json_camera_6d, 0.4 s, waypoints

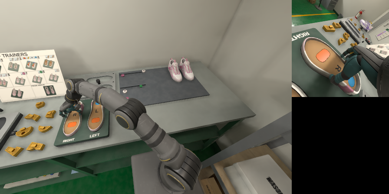R -413 104 610, 2 70 72, -98 17 -13, 44, tips 13 1 101, 12 78 102, 5 37 59. Base. Head -12 48. Camera 1390, 0 -67 -74
{"arm": {"position": [-0.413, 0.104, 0.610], "rotation": [0.214, 0.698, -0.683, -0.977, 0.170, -0.132], "gripper": 0.044, "thumb": [0.013, 0.001, 0.101], "index": [0.012, 0.078, 0.102], "middle": [0.005, 0.037, 0.059]}, "base": [0.000, 0.000, 0.000], "head": [-0.209, 0.839]}

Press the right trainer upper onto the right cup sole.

{"arm": {"position": [-0.413, 0.098, 0.604], "rotation": [0.211, 0.695, -0.687, -0.977, 0.165, -0.133], "gripper": 0.044, "thumb": [0.013, 0.000, 0.102], "index": [0.012, 0.078, 0.102], "middle": [0.005, 0.036, 0.062]}, "base": [0.000, -0.001, 0.000], "head": [-0.209, 0.839]}
